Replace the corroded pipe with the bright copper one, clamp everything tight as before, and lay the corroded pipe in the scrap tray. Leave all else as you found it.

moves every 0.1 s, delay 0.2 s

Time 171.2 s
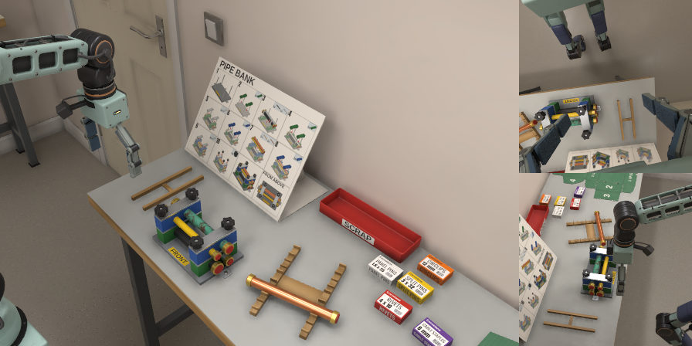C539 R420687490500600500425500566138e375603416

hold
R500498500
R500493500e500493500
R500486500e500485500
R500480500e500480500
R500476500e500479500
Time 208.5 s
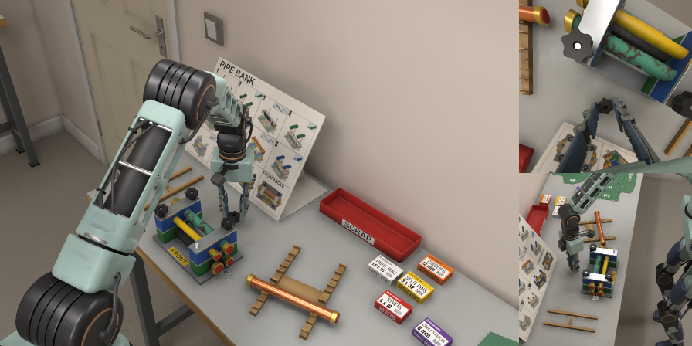C539 R486733497500600500401500515029e471608430

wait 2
R500501499
R500502499
hold
R500502499500500500500
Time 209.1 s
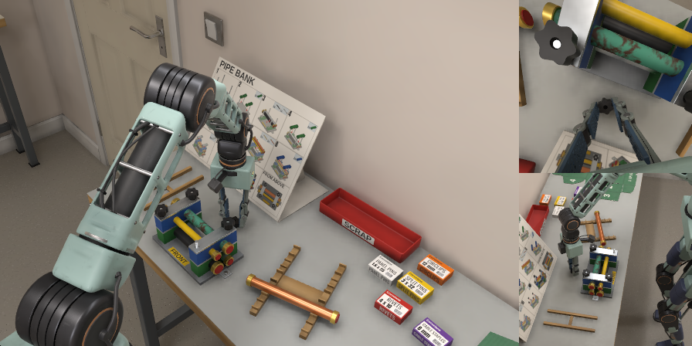C539 R487737497500600500402500521029e471610432

hold
hold
R500501500500500500515
R500498500500502500500
R500486500500512500500e498492496
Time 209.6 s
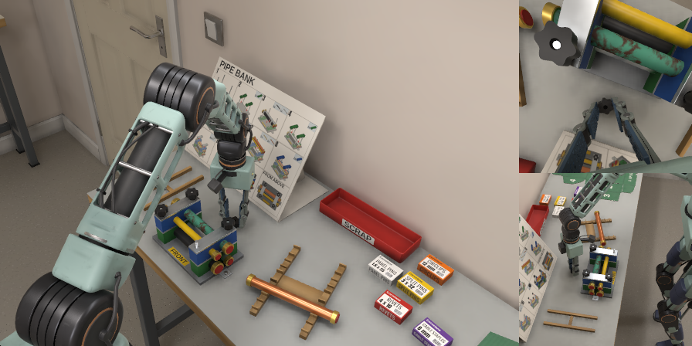C539 R487737497500600500402500521029e471610432

R500473500499524500500e493485493
R500466500499539500500
R500465501500550500500
R500465500500555500500
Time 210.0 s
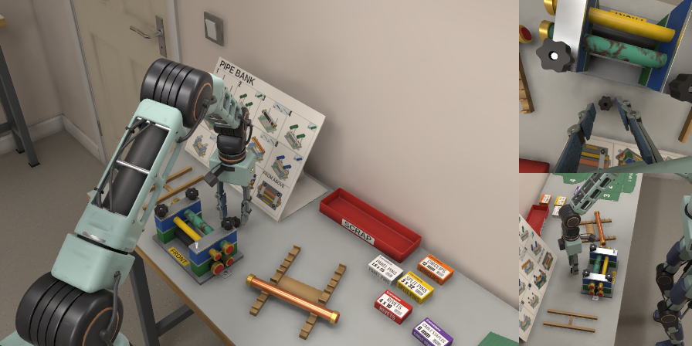C539 R487733496500600500406500534045e469606430

R500465499499557500500
R500467499499557500500
R500470496499555500500
R499476489499556499500
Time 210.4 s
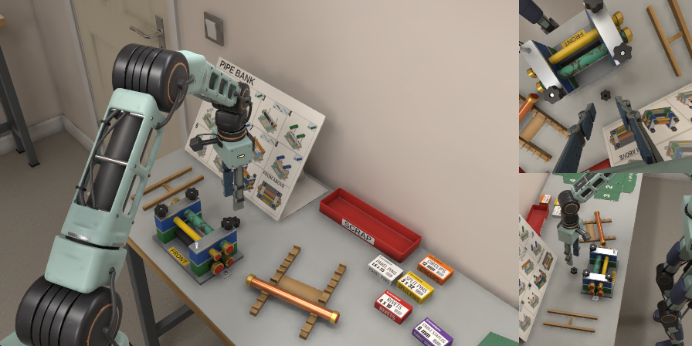C539 R487717496500600500455499589045e460598427

R498483483499556499500
R498490476500556500500
R498495470500556500500
R498499467499556500500
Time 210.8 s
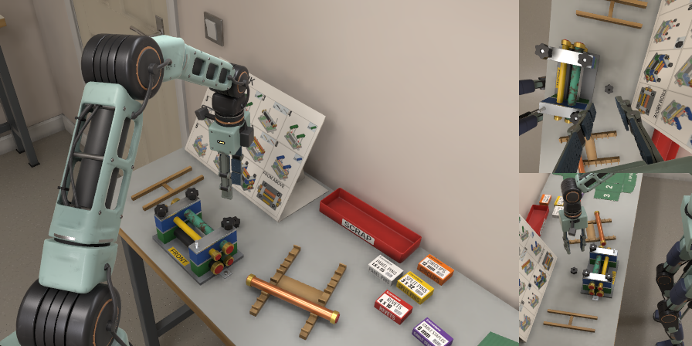C539 R486704492500600500547500588045e451592423

R497502467499556500500
R498508473499555500500
R499514479499553500500
R499521487499540500500
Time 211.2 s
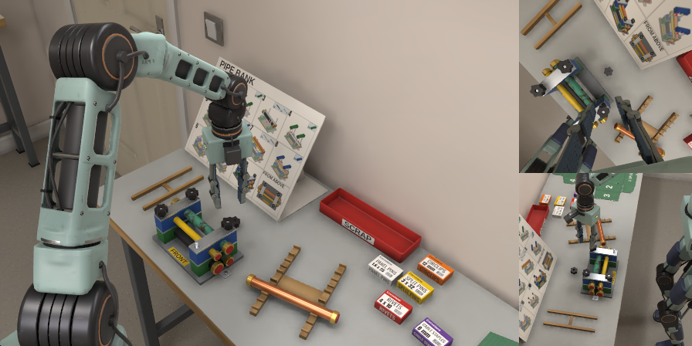C539 R485704478500600501598500522045e444585417

R500524495499524500500
R500517499499511500500
R500506500
hold
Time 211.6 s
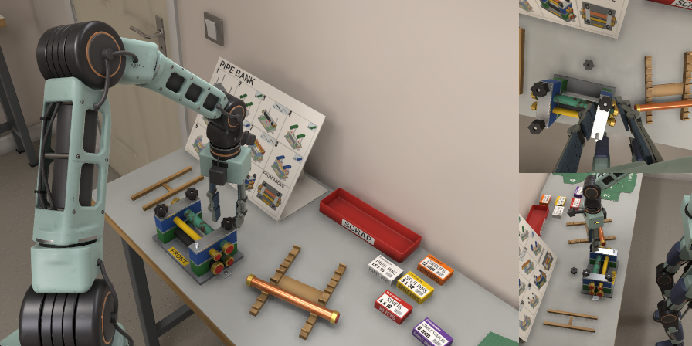C539 R484710472500600501594501466045e440587420

hold
R500500500500500500476
R499501500500496500500
R499501500500476500500
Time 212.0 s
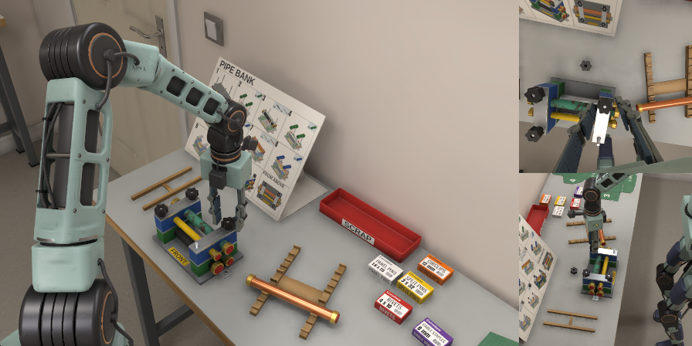C539 R485713472500600500592500460045e440588421

R500500500500454500500
R500500500501444500500
R500500500501443500500
R500500500500442501500
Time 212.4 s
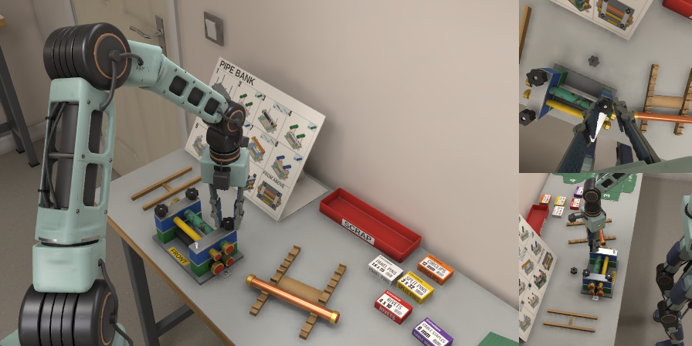C539 R484714472500600500600500495030e443587419

R500500500500442501500
R500500500500442501500
R499500500500443501500
R499500500500443501500
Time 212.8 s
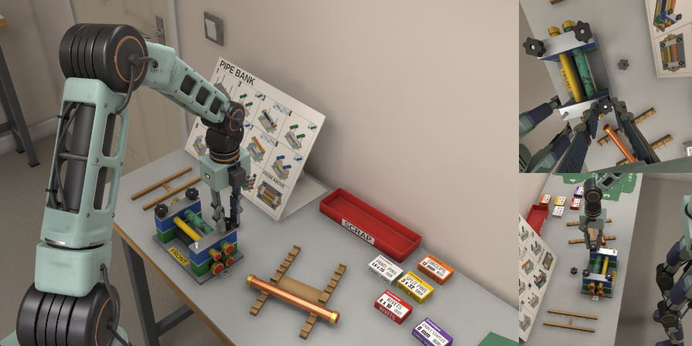C539 R485714472501600500568500573029e450585416

R499500500500443501500
R499500499500443501500
R499500499500443501500
R499500499500443501500
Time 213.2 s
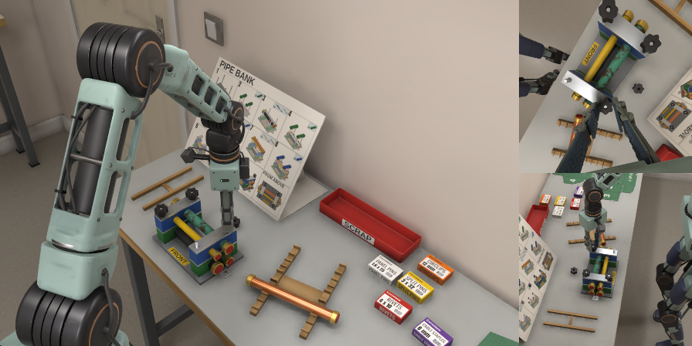C539 R485714472501600500487500599029e456585413

R499500499500442501500
R499500499500443501500
R500500499500442501500
R500500499499442501500
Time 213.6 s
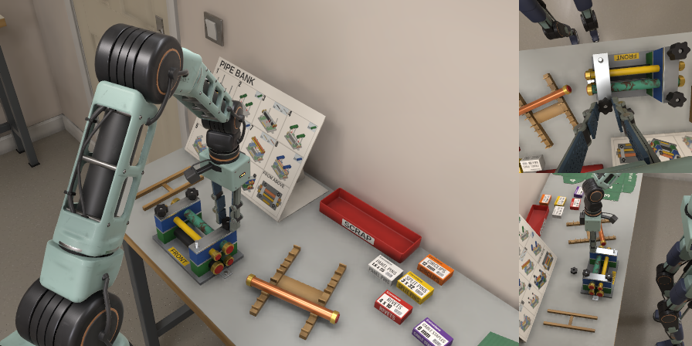C539 R484714472501600500422500563029e463585410

R500500499499442501500
R500500499500443501500e521505491
R500500499500443501500
R500500499500442501500
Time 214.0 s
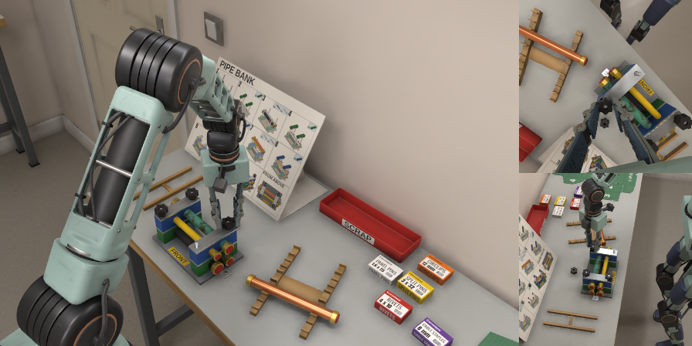C539 R484714472501600500405501469029e470586408

R500500499500443501500
R500500499500443501500
R500500499500443501500
R501500499500443501500
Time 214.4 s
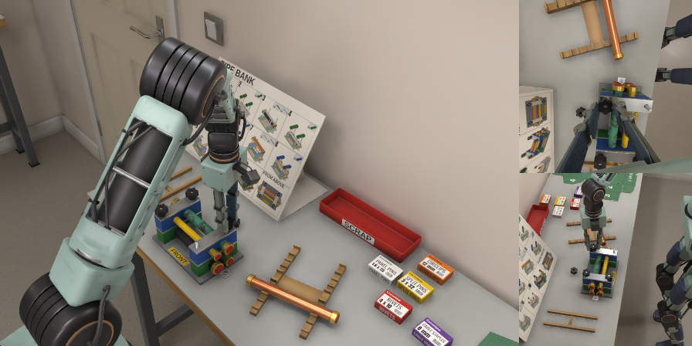C539 R484714472501600500463501407029e478588404

R501500500500442500500
R501500500500442500500
R500500500500443500500
R500500500500443500500
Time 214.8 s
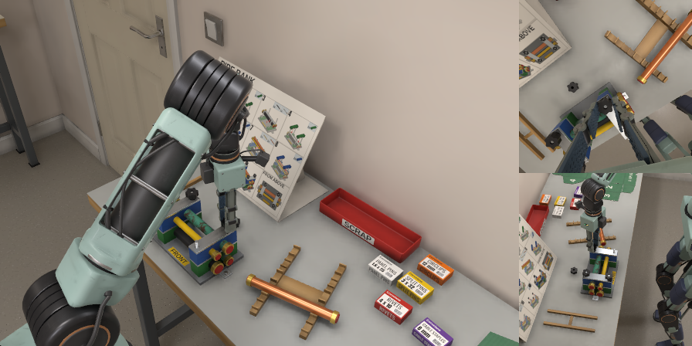C539 R484714472500600500547500412029e486592401

R500500500500447500500
R500500500500466500500
R500500500500488500500
hold
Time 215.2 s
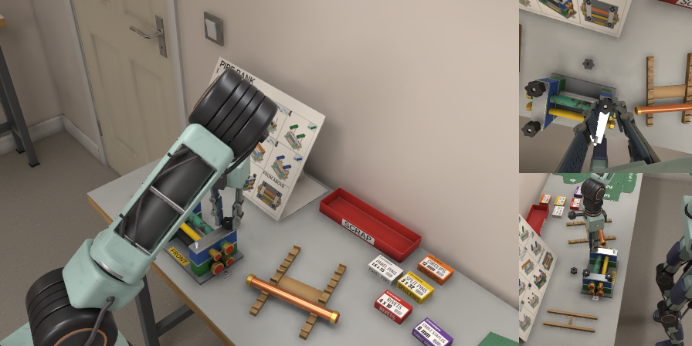C539 R484714472500600500597500477029e494597398

hold
R500500500500502500510
R500500500500508500509
R500500500500527500500
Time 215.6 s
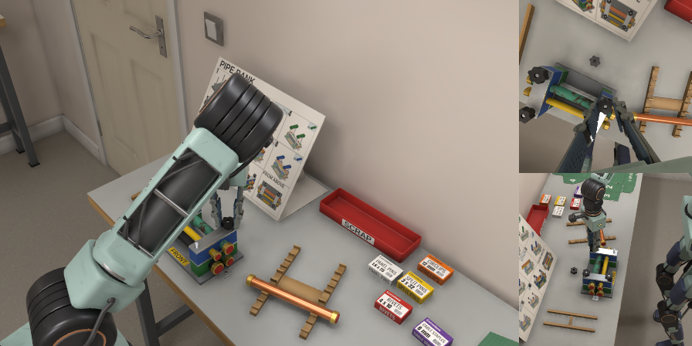C539 R484714472500600500599500487029e495598398

R500500500500547500500
R500499500500556500500
R500500500500557500500
R500500500500557500500
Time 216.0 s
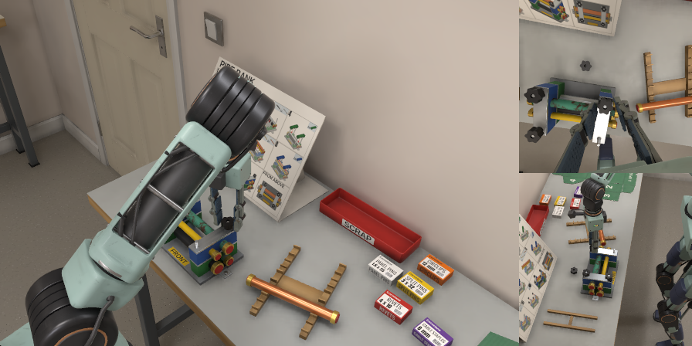C539 R484714472500600500591500459038e491595399

R499500500499557500500
R499499500499558500500
R500500500500557500500
R501500500500557500500
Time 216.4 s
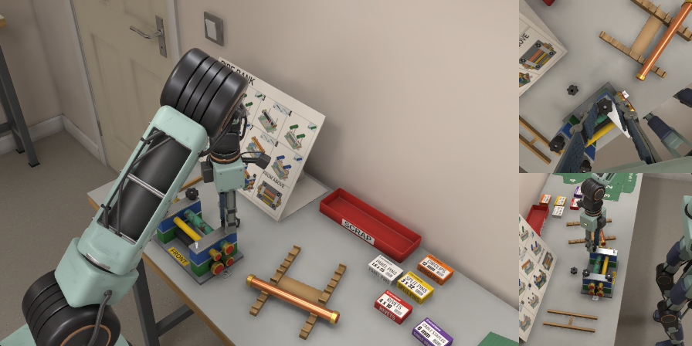C539 R484714472500600500518500402038e483590402

R500500500499558500500e486496506
R500500501499558500500
R500500500499557499500
R500500500500558499500
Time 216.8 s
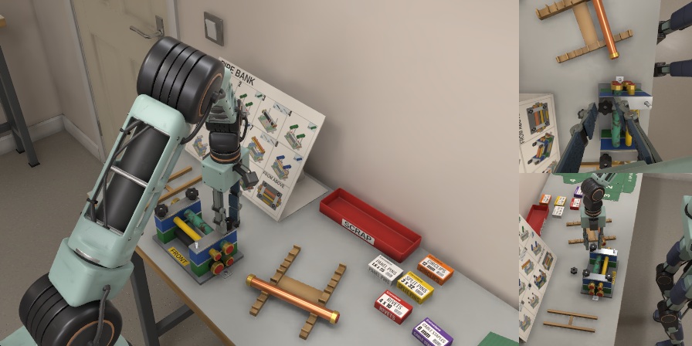C539 R484714472500600500436500423038e475587405

R500500500500557500500
R500500499500556500500
R500500500499557500500
R499500500499558500500
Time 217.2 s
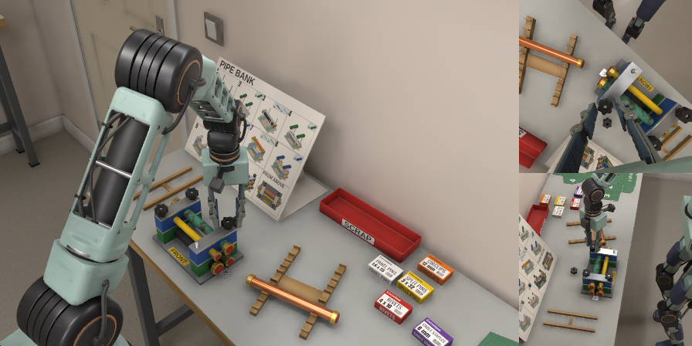C539 R484714472500600500400500499038e468586408

R500500500500557500500
R500499500500557499500
R500500500499557499500
R500500500499557500500
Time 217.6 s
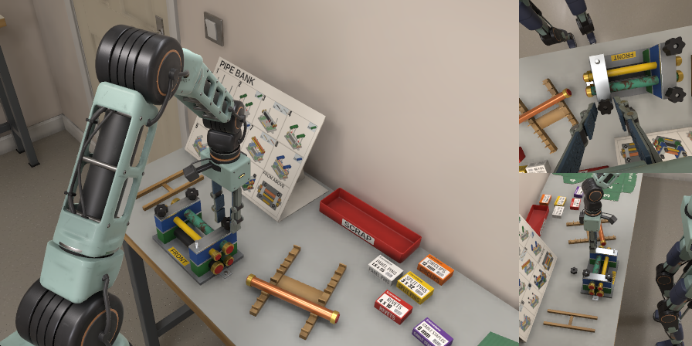C539 R484714472500600500435499576038e461585411

R500500500500558500500
R500500500500556500500
R500500500499557500500
R500500500499557499500
